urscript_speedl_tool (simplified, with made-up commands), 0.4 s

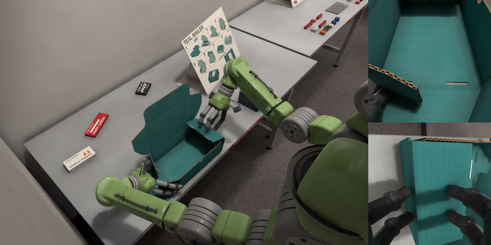R 79 801 719, -41 81 -42, -57 -59 -58, 44, tips 18 -30 147, 18 30 147, -18 30 147, -18 -30 146. L -103 865 535, 55 59 59, 71 3 -70, 126, tips 19 90 138, 18 -89 139, -18 -59 147, -18 78 144. Base. Camera 893, -2 73 68, 100 2 0

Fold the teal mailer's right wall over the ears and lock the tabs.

right: speedl(in_tool([-0.003, 0.010, 0.037, 0.09, -0.01, -0.01]), a=5)
right: rq_move(165)
right: set_thumb([0.000, 0.000, 0.000])
right: set_index([0.000, 0.000, 0.000])
right: set_middle([0.000, 0.000, 0.000])
right: set_ring([0.000, 0.000, 0.000])
left: speedl(in_tool([0.000, 0.000, 0.000, 0.00, 0.00, 0.00]), a=5)
left: rq_move(0)
left: set_thumb([0.000, 0.000, 0.000])
left: set_index([0.000, 0.000, 0.000])
left: set_middle([0.000, 0.000, 0.000])
left: set_ring([0.000, 0.000, 0.000])
set_base([0.000, 0.000, 0.000])
